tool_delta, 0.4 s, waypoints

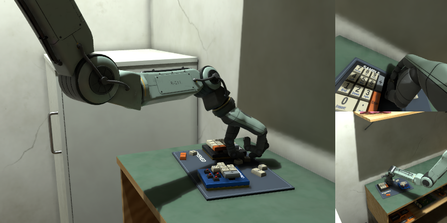R 216 384 1013, 0 100 0, 100 0 3, 3, tips 22 41 129, 24 72 131, 8 52 80, -13 49 72. Camera 394, 0 23 97, 100 2 0

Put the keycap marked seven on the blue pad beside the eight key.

R482489473500500468498t501504498i501496498m500500499r500501498
